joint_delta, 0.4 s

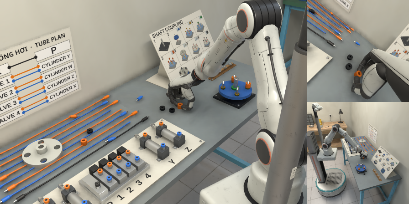R joints 15 29 111 62 23 -98, 668 -70 1, 0 0 -100, 96 28 0, 7, tips 25 44 154, 25 84 157, 9 61 95, -14 57 85, -30 58 77. Torso joints 516. Base. Camera -376 625 880, 73 -39 -56, -50 -87 -4

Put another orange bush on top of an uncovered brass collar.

R498469507439494587493t501507498i501493497m500502495r500502495l500501496 B500500500
